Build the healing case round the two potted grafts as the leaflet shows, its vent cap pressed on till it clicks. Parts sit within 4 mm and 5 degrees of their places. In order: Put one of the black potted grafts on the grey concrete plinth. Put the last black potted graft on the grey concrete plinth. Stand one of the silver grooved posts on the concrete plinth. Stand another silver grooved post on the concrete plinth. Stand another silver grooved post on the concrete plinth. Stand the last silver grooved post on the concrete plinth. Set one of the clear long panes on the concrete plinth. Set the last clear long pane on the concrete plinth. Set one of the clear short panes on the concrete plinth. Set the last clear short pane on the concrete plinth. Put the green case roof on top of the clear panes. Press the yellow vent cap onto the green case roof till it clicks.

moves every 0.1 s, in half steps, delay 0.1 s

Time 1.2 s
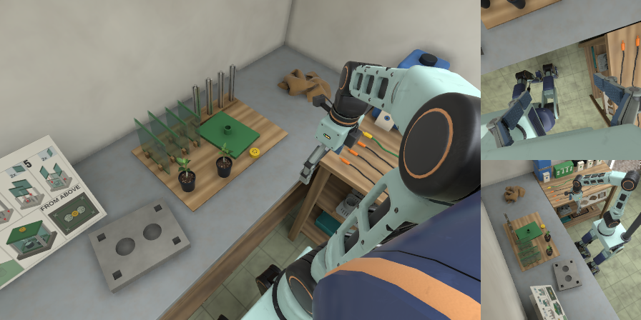C551 R565653370500600501572500570138e554545291

hold
R500496500
R500484500e500484500
R500468500e500466502
R500454500e500456500
R500448500e502458496
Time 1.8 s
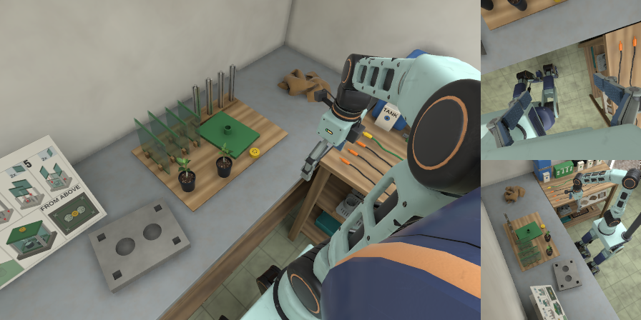C551 R564645370500600501572500570138e554539290

R500452500e502458496
R500458500e500458500
R500458500e500458500
R500458500e500458500
R500462500e500460502
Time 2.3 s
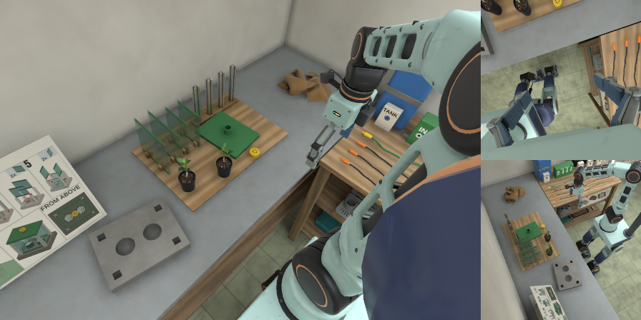C551 R565634370500600501572499570138e554528290

R500462500e498458502
R500466500e496458504
R500482500e497468506
R500494500
hold
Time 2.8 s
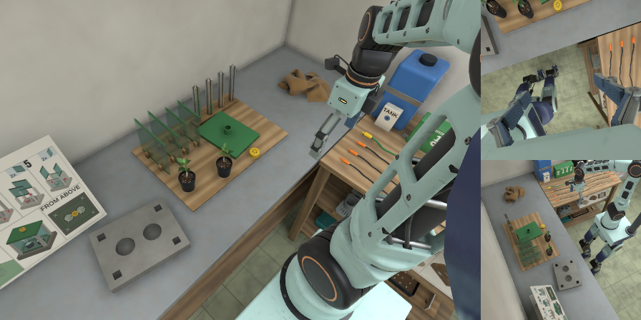C551 R565627370500600500572500570138e553519291

hold
hold
hold
B500499500
B501495501
B502489501
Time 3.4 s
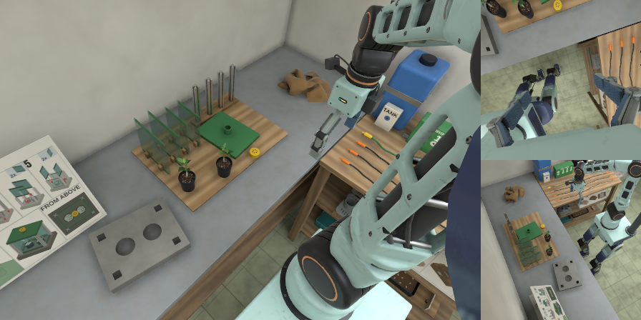C551 R565627370500600501572499570138e554520291

B503483502
B504477503
B504473504
B505470504
B505467504
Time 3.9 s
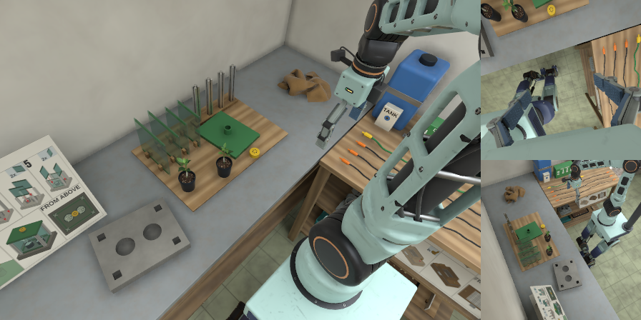C551 R571627381500600501571499571138e561520302

B506465504
B506464505
B506464505
B506465504
B505468504
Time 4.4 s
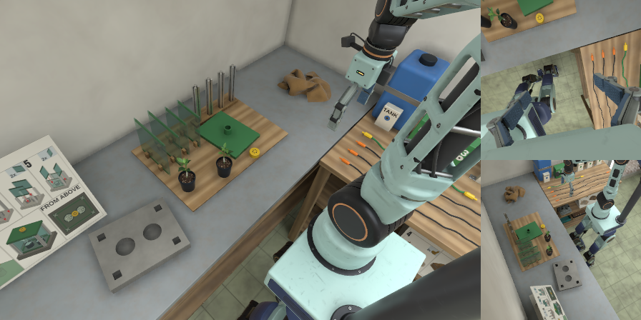C551 R582627398500600501570500572138e573520318

B505471504
B504475503
B504480502
B503484502
B502490502
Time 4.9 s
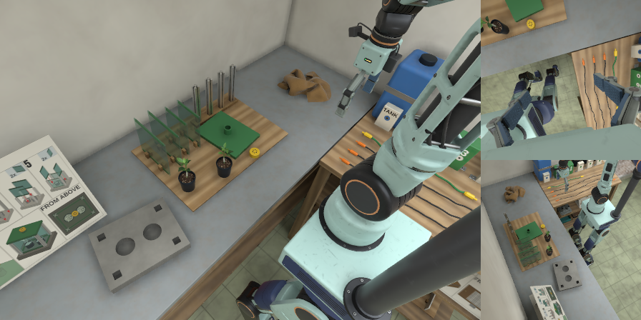C551 R587627408500600501569500572138e580520328

B500495501
hold
hold
hold
hold
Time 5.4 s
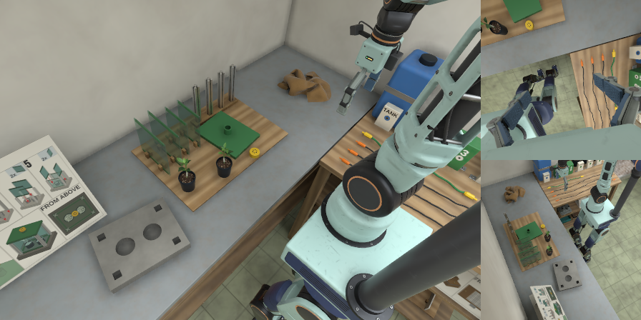C551 R588627409500600501569500573138e580520329

R478508496500500500497
R449516491500500500493
R422526488
R408530487500502500495
R402532484
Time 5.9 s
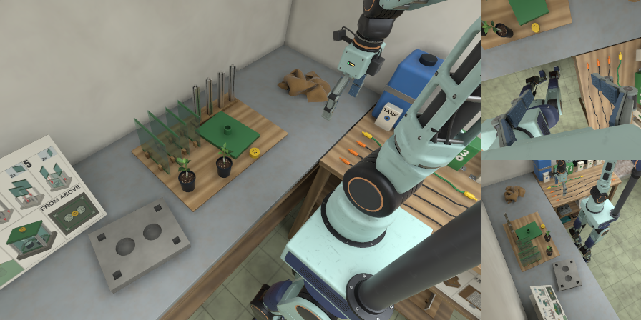C551 R570633406501600501570499572126e579520330

R400532484500500500495
R400532484500500502500
R398534484500502502495
R400534484
R398534484500500502496
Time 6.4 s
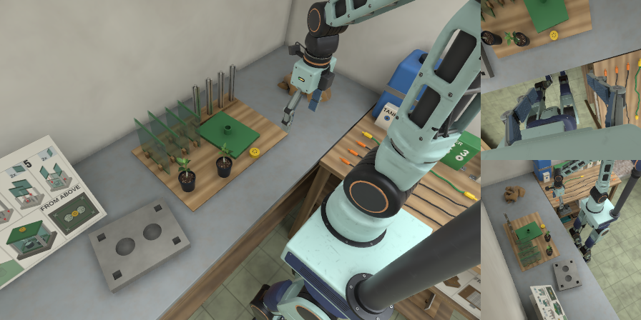C551 R545641402501600501570499571116e571520336

R400532486
R400532486498502502495
R398532484
R398532486500502504495
R398534486
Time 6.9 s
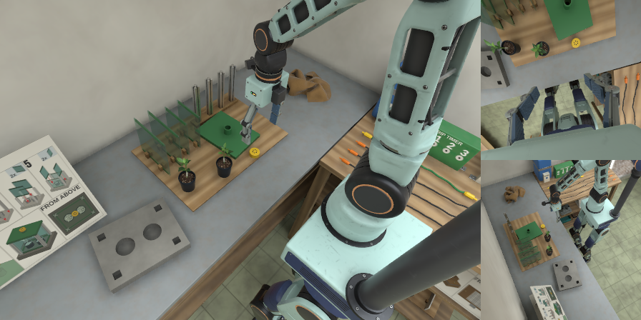C551 R515651397501600500571499570102e556523344

R398532486500500502496
R400532486
R398534484500502502495
R400532486
R400532486500500502496
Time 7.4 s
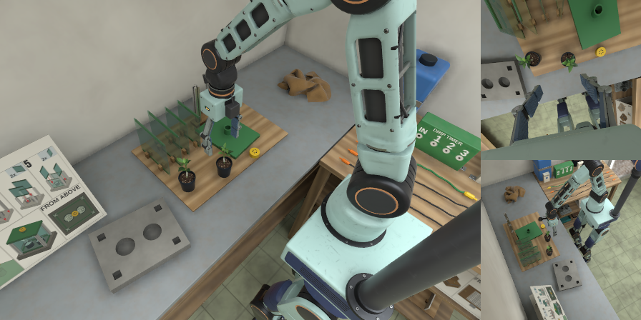C551 R488660393501600500572499570091e537530349

R400532486500500502500
R406532487
R425524489
R449516493
R476506496
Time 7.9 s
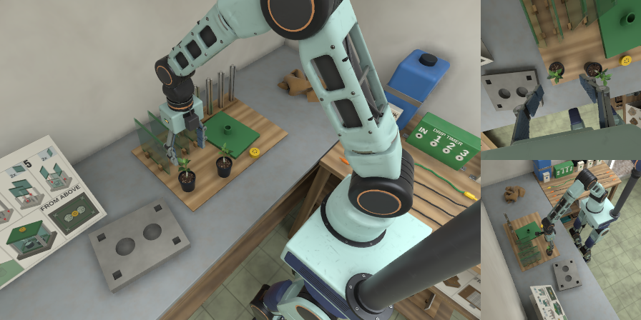C551 R468667389501600500572500570088e522539351

R494502499500500502497
hold
R500500502
hold
hold
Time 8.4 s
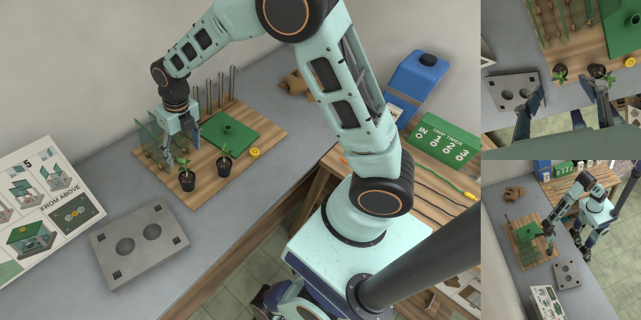C551 R467667389500600500572500570085e522540351

hold
R500520500
R498540500
R496556500500502500500
R496562502
R498570500
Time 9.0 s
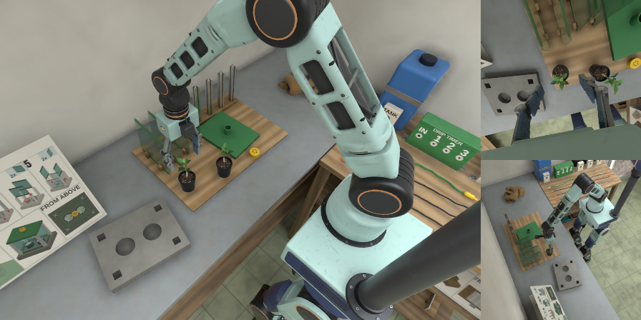C551 R467678390500600500572500569085e516545354

R498574500e465540513
R500574500e467540513
R500570500
R502556500
R500536500
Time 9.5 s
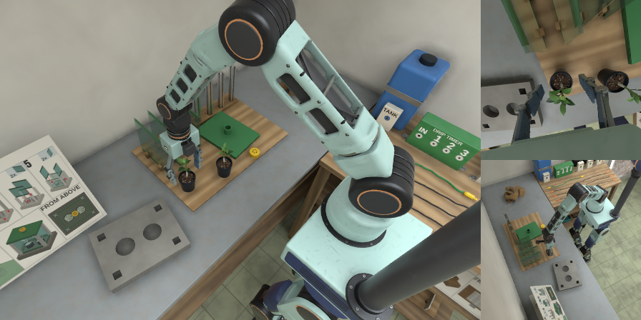C551 R467696390500600500572500569085e508556358

R500516500
hold
hold
R500500500500500502460
hold
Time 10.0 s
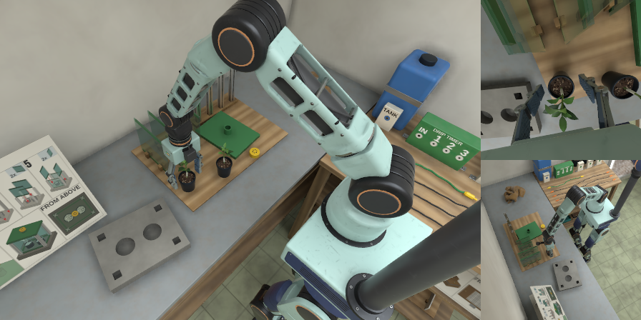C551 R467699390500600500572500569085e507557359

R500500500500500500500
hold
hold
hold
hold
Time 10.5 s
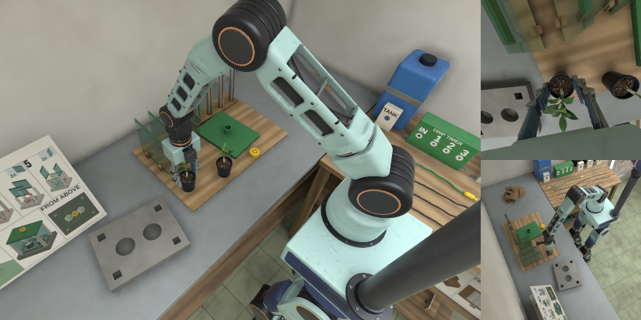C551 R467699390500600500572500569053e507557359

hold
hold
R500500500500500500490
hold
hold
hold
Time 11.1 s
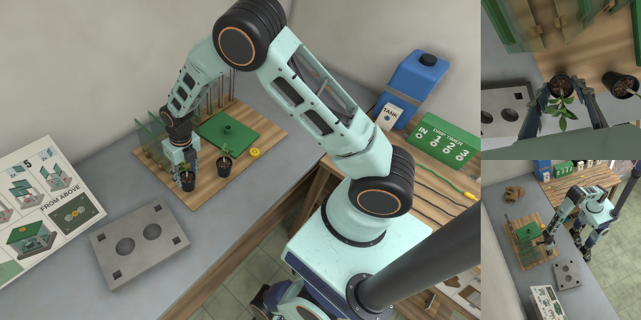C551 R467699390500600500572500569053e507557359

hold
R500480500
R500458498
R495444492
R488442481
R469452455500498498500
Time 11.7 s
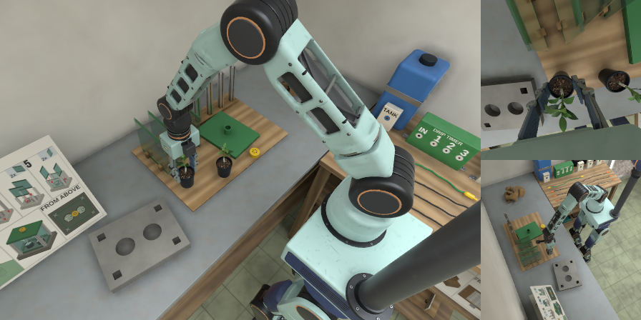C551 R465687387499600500572501569053e511551355

R453466430500496498500
R444478417500494500500
R444484417500494500500
R444490419500496500500
R444498417500496500500
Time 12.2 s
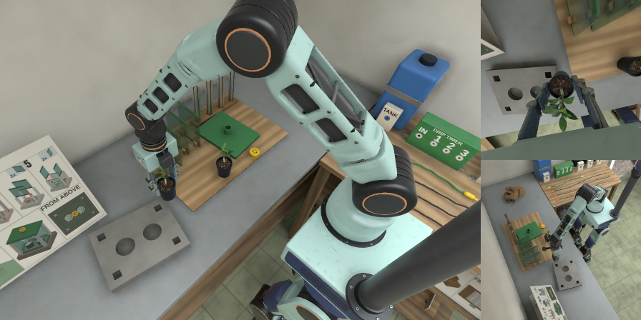C551 R451682367500600500569500572053e508550342

R443500415500496500500
R444500417500496502500
R444500417498496502500
R444502417498494500500
R446506419500494500500
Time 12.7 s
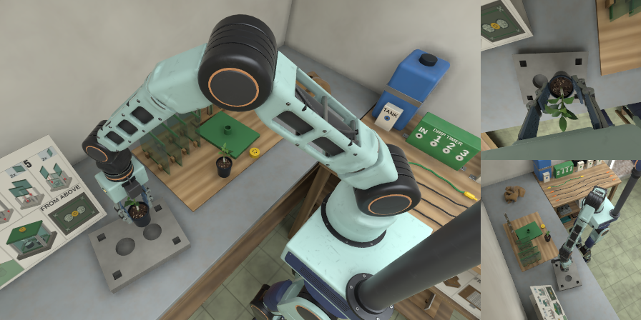C551 R436682344500600500566500575053e502556330

R448512425
R465524449500498502500
R486532479
R496522496
hold
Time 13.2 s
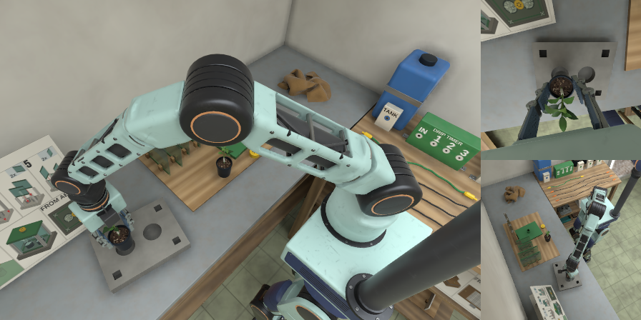C551 R428688333500600500565500576053e497563324

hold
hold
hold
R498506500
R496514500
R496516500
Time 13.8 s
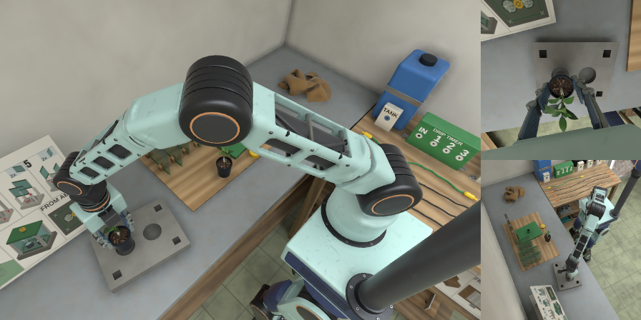C551 R428690333500600500565500576053e496565324

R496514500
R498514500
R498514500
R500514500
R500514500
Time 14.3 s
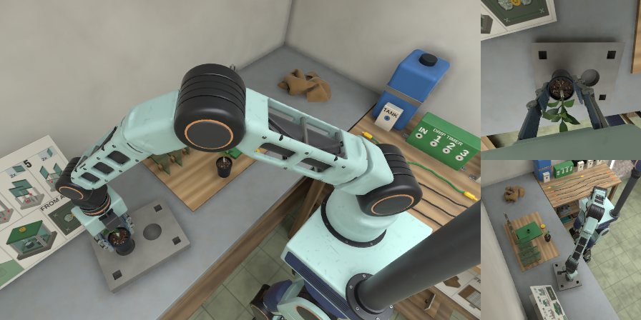C551 R427694333500600500565500576050e494567325

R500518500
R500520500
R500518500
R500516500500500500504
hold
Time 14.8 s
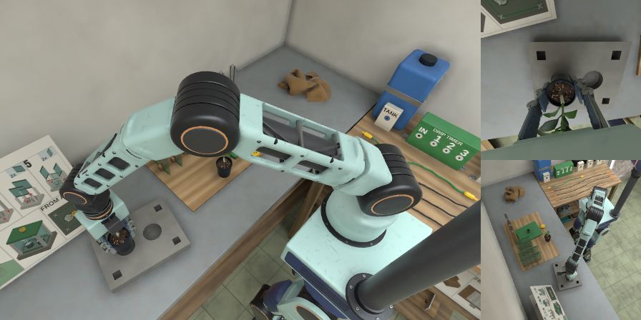C551 R427699333500600500565500576051e493571325

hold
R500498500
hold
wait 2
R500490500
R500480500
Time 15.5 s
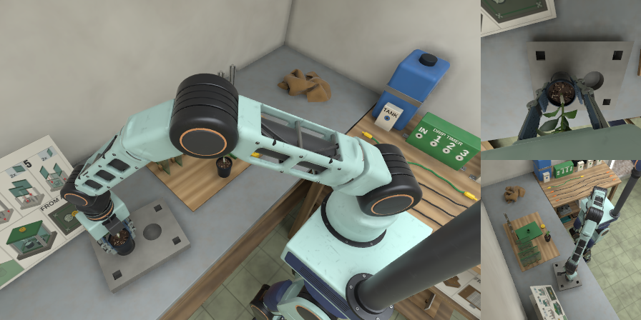C551 R427699333500600500565500576051e493570325

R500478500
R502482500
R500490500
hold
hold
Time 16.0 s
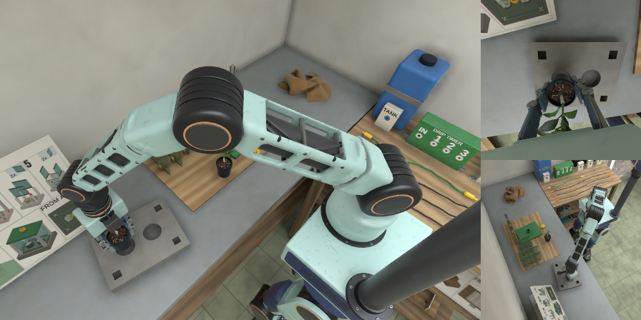C551 R427695333500600500565500576051e494568325

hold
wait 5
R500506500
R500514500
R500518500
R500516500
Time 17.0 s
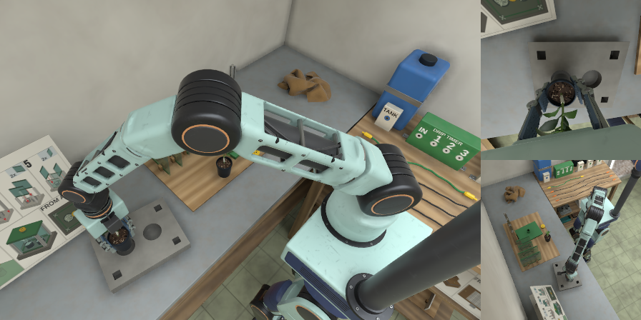C551 R427697333500600500565500576051e493570325

R500516500
R500514500
R500514500
R500514500
R500518500
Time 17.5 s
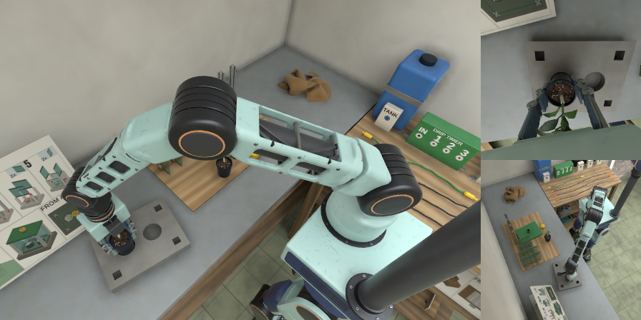C551 R427702333500600500565500576051e492573325

R500520500
R500518500
R500516500
hold
hold
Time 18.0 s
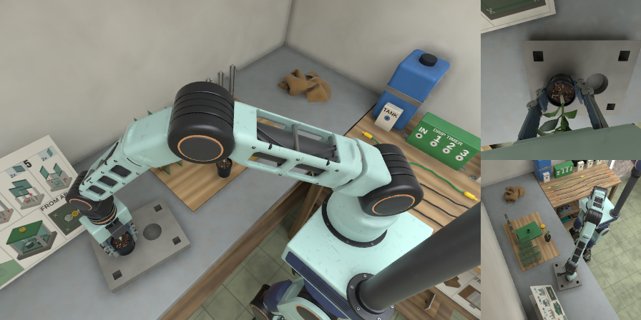C551 R427704333500600500565500576051e491575325

R500500500
R500486500
R500470500
R500458500
R500462500
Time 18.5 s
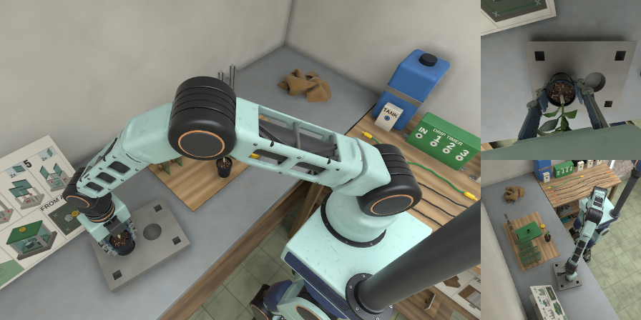C551 R427699333500600500565500576051e493571325

R500468500
R502482500
hold
hold
hold
hold
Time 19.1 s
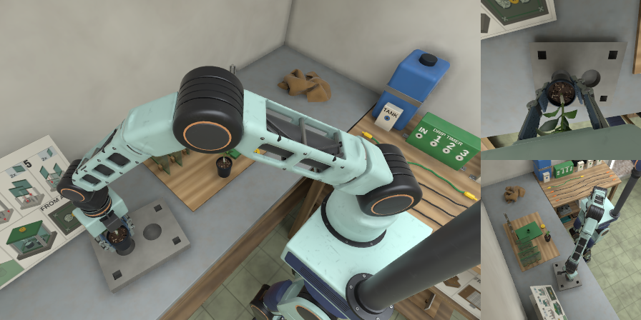C551 R427695333500600500565500576051e494568325

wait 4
R500508500e498506496
R500516500e494512497
R500518500e494512499
R498516500e494510501
R500516500e494510501
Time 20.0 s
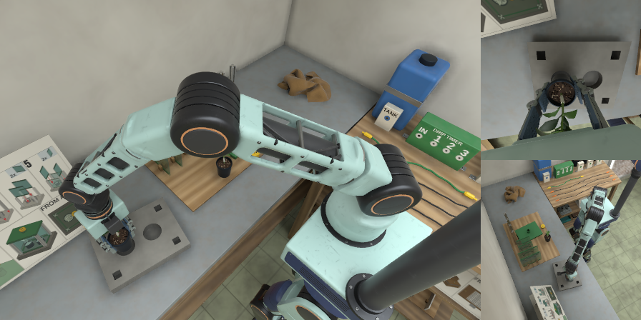C551 R427698333500600500565500576051e493571324

R500516500e496510500
R500514500e496510500
R500514500e496510500
R500516500e494510501
R500520500e494512503
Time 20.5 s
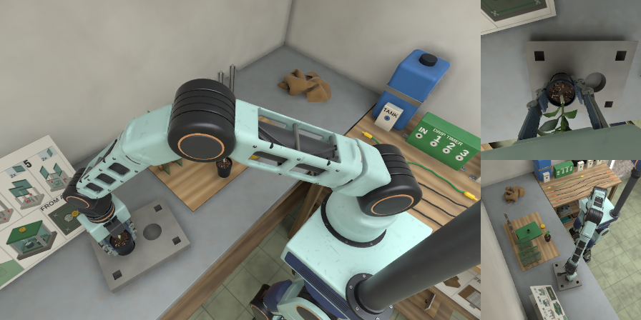C551 R427703333500600500565500576051e491573324

R500520500e494514501
R500516500e496512498
R500516500e496510498
Re496508500
hold
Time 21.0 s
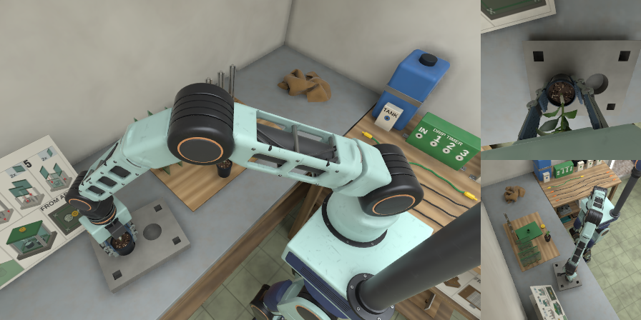C551 R427704333500600500565500576051e491575325

hold
R500502500
R500486500
R500470500498500500500
R502458500
R500462500
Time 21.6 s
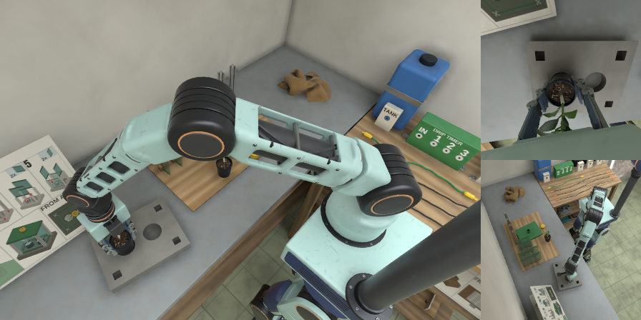C551 R427699333499600499565501576051e493571325

R500470500
R500482500
hold
hold
hold
hold
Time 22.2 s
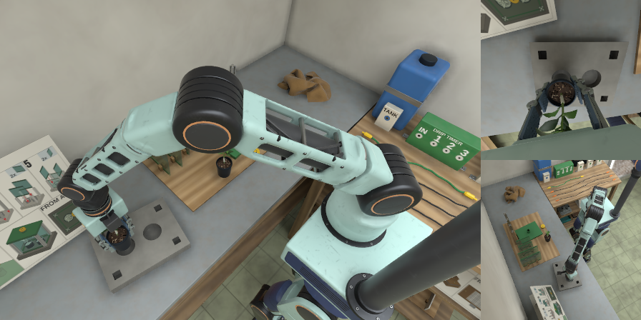C551 R427695333500600499565501576051e494568325

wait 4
R502514502
R502530502
R500534500
R500530500
R500524500
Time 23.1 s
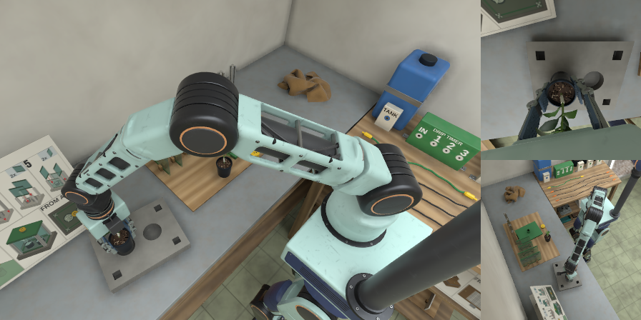C551 R427701333500600499565501576051e492572325

R500518500
R500510500
R500502500500498500509
hold
R500500500500500500510
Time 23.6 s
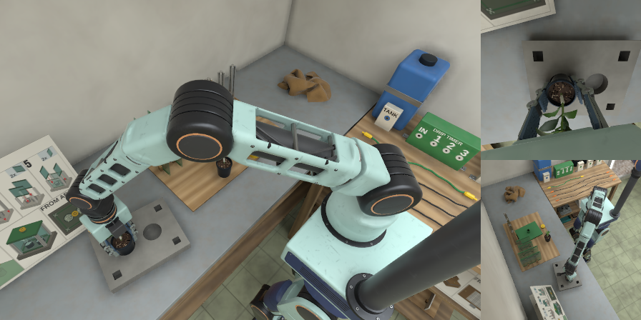C551 R427704333500600499564501577051e491574325

hold
hold
hold
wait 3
R500500500500500500496
hold
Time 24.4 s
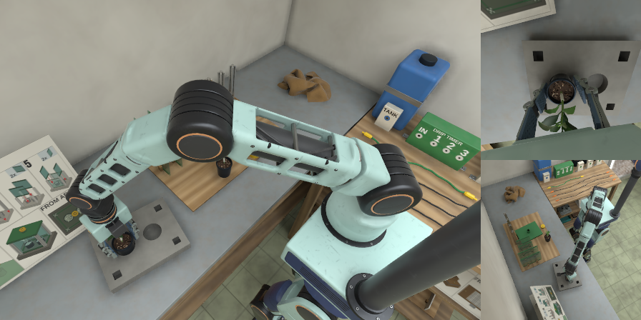C551 R427704333500600499564501577060e491574325

hold
hold
hold
R500500500500500500516
hold
hold
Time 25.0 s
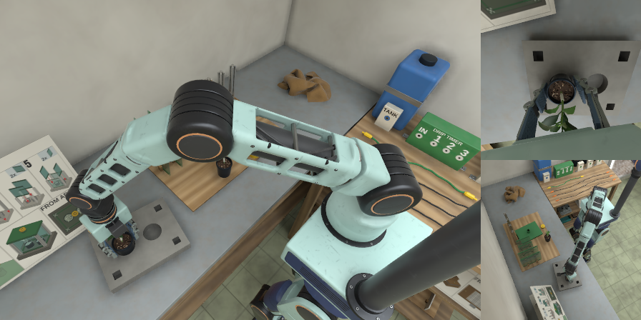C551 R427704333500600499564501577071e491574325

hold
hold
hold
R500474500
R500444500
R500416500
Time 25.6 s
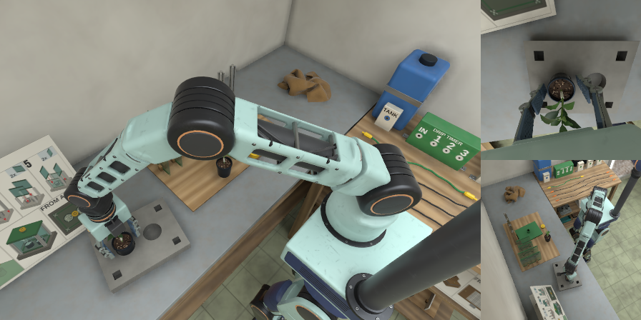C551 R427698333499600499564501577074e493570325

R500400500
R498392500
R500392502
R509402509500498498500
R520414520500496498500
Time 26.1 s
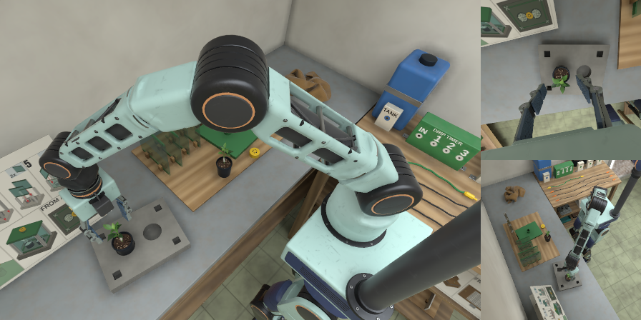C551 R429668334499600499563501577074e503554325

R545450544500492498500
R565480568500490498503e541456524
R576496579500488498500
R576496577500486500500
R576496577500486500500
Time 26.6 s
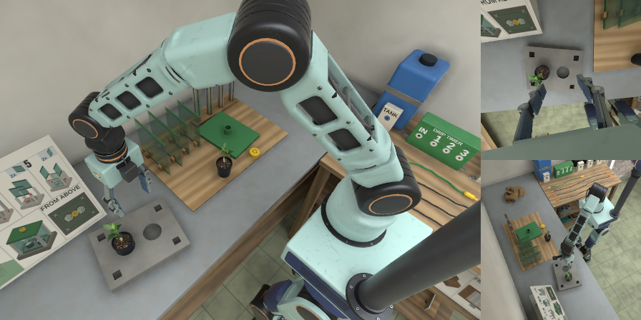C551 R447663353499600499555501584077e514542333

R578498581500488498500
R574498577500488498500
R574498577502488498504
R576496579502488500500
R576496577500488500500
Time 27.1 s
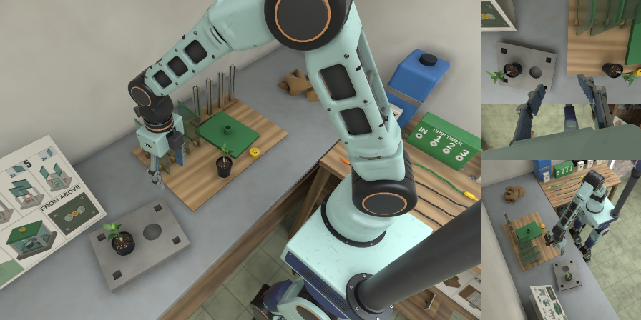C551 R465662372499600500546501589081e525535343

R578498579500486498500
R576498579500486498504
R574498577502488500500
R576498577502488500500
R574504575500488498500
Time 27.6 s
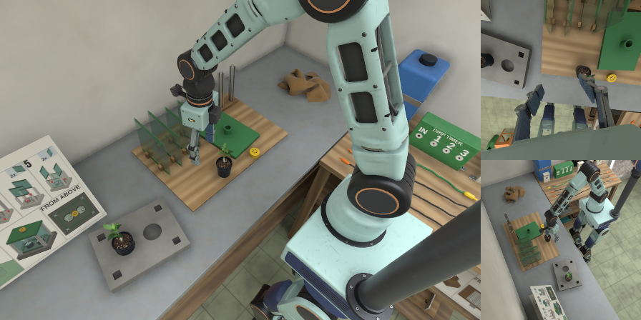C551 R488662396499600500533501594085e535532352

R569514572500488498500
R551524553502492500500
R531528531502496500500
R513518513
hold
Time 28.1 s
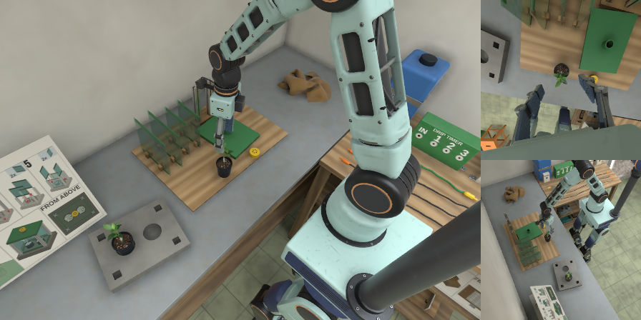C551 R498667406500600500528500596085e537533360

R500500500
hold
hold
R498520500
R498542500
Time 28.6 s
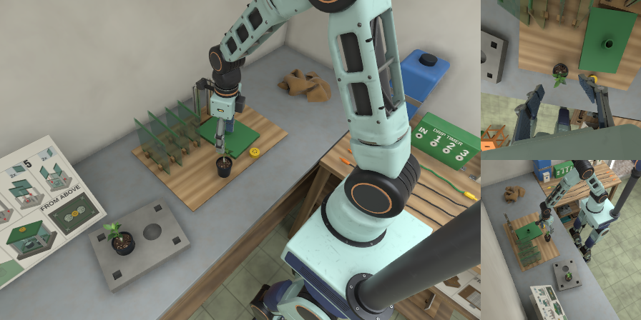C551 R498670406500600500528500596085e536534360

R498556500
R498560498
R498568498
R500574498
R500574500e465544530
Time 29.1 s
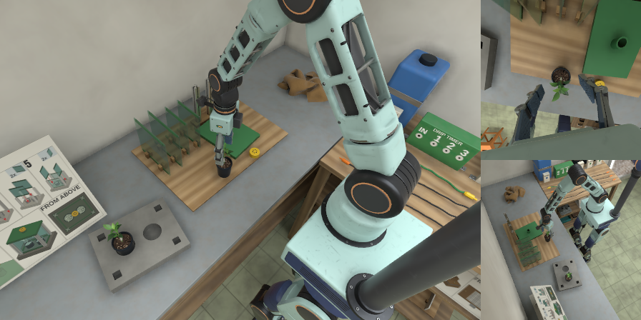C551 R497686406500600500528500596085e528543368

R500570500
R500554500
R500534500
R500516500
R500504500
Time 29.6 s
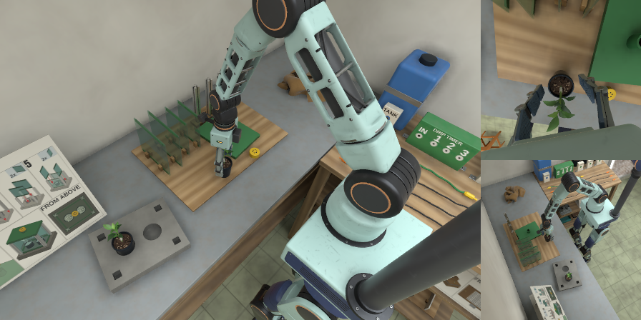C551 R497699406500600500528500596085e522551374

hold
R500500500500500500460
R500500500
hold
hold
hold
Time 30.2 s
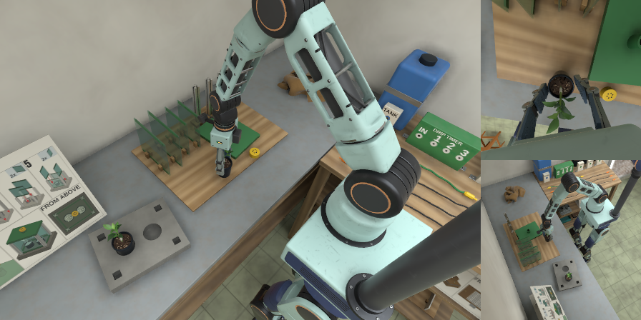C551 R497699406500600500528500596054e522551374

hold
hold
hold
hold
hold
R500480500
